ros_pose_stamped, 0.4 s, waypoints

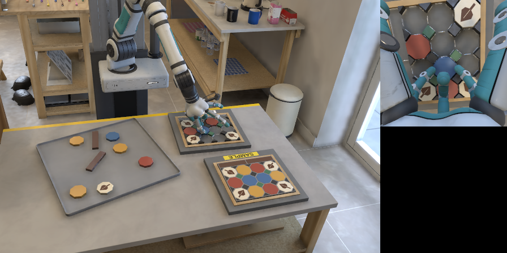R 505 298 48, 5 40 -91, 47 -82 -33, 99, tips 0 -119 127, 111 -36 130, 22 25 149, 12 -17 93, -28 -6 148. Base. Camera 1738 -170 969, -78 25 -58, 27 96 6
pose: {position: {x: 0.5052, y: 0.2979, z: 0.0480}, orientation: {x: -0.950, y: -0.233, z: -0.076, w: 0.193}}
gripper: {position: 0.0990}
thumb: {thumb_x: 0.0000, thumb_y: -0.1187, thumb_z: 0.1271}
index: {index_x: 0.1113, index_y: -0.0358, index_z: 0.1295}
middle: {middle_x: 0.0222, middle_y: 0.0248, middle_z: 0.1492}
ring: {ring_x: 0.0119, ring_y: -0.0167, ring_z: 0.0933}
little: {little_x: -0.0278, little_y: -0.0061, little_z: 0.1483}
base: {forward: 0.0000, left: 0.0000, turn_left: 0.000}

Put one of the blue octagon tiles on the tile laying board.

pose: {position: {x: 0.5052, y: 0.2981, z: 0.0480}, orientation: {x: -0.950, y: -0.234, z: -0.076, w: 0.193}}
gripper: {position: 0.1044}
thumb: {thumb_x: 0.0000, thumb_y: -0.1184, thumb_z: 0.1273}
index: {index_x: 0.1116, index_y: -0.0359, index_z: 0.1292}
middle: {middle_x: 0.0282, middle_y: 0.0328, middle_z: 0.1492}
ring: {ring_x: 0.0118, ring_y: -0.0167, ring_z: 0.0933}
little: {little_x: -0.0348, little_y: -0.0081, little_z: 0.1473}
base: {forward: -0.0003, left: 0.0006, turn_left: 0.000}
